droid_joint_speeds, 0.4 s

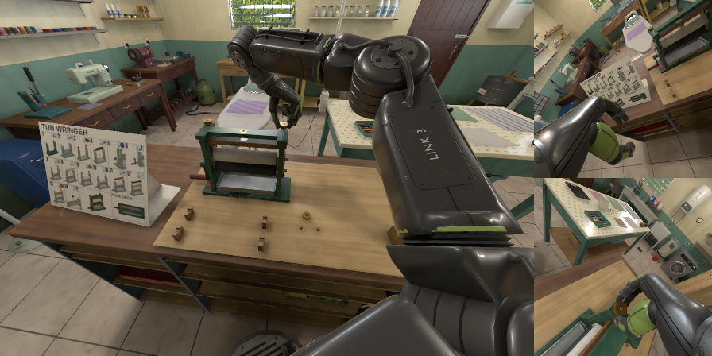R joints 121 21 -119 58 92 -114 122, 567 -285 280, 0 0 -100, -15 -99 0, 20, tips 13 30 124, 24 66 126, 6 65 125, -10 41 57, -22 41 51. L joints 132 82 -85 118 103 -94 26, 353 333 339, 0 -1 -100, -97 26 0, 40, tips 14 -20 124, 24 -74 126, 7 -75 125, -10 -40 66, -22 -40 59. Torso joints 431. Base. Head -23 42. Camera 99 -30 527, 68 -29 -67, -39 -92 0

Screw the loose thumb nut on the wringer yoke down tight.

[0.01, 0.00, 0.00, 0.01, 0.01, 0.00, 0.02, 0.69, -0.001, -0.018, 0.001, 0.001, 0.016, 0.001, 0.000, 0.014, 0.000, 0.000, 0.000, 0.000, -0.001, 0.000, 0.003, 0.00, 0.01, 0.00, 0.00, 0.00, 0.00, 0.00, 0.58, 0.000, 0.000, 0.000, 0.000, 0.000, 0.000, 0.000, 0.000, 0.000, 0.000, 0.000, 0.000, 0.000, 0.000, 0.000, 0.000, 0.000, 0.000, 0.000, 0.00, 0.00]
